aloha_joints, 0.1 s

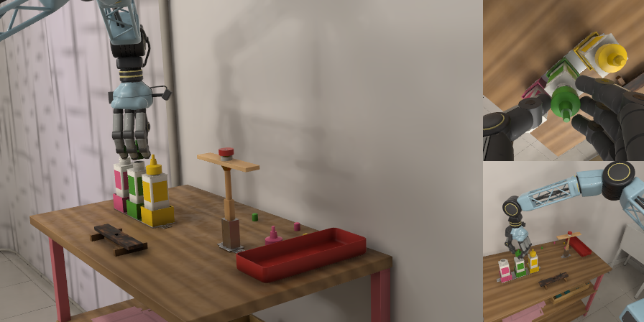R joints -12 63 52 75 -51 66 -165, 691 512 184, 1 -1 -100, -59 -81 0, 35, tips 0 -28 176, 30 24 178, 0 31 179, -30 23 178. Torso joints 582. Camera 165 -1229 516, 42 88 -21, 90 -44 -5
[-0.204, 1.095, 0.905, 1.314, -0.888, 1.150, -2.887, 0.23, 0.000, -0.028, 0.176, 0.030, 0.024, 0.178, 0.000, 0.031, 0.179, -0.030, 0.023, 0.178, 0.582]

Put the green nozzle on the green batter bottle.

[-0.205, 1.100, 0.901, 1.315, -0.891, 1.143, -2.885, 0.13, 0.000, -0.023, 0.175, 0.030, 0.024, 0.178, 0.000, 0.023, 0.177, -0.030, 0.023, 0.178, 0.582]
